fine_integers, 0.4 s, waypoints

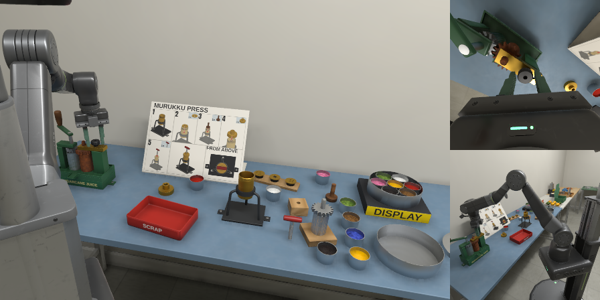R 614 -251 996, 0 0 -100, -9 -100 0, 39. Base. Camera -604 -27 1533, 75 -50 -43, -54 -84 3
61441,-25094,99622,31370,-1413,-37,3911,0,0,0

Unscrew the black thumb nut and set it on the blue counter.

61455,-25159,99657,30376,7963,-46,1811,8,-20,1
